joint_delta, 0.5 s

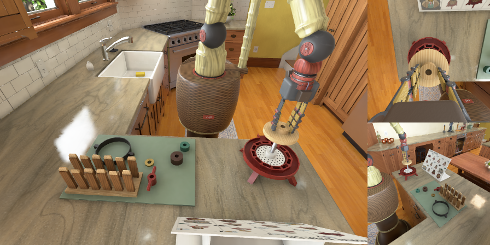R joints -28 9 28 105 0 37 28, 490 231 228, 0 1 -100, 1 -100 -1, 47. Torso joints 413. Base. Camera 1028 -127 653, -79 -1 -62, -2 100 1

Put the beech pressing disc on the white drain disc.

R500563544482500409500488 B500500500
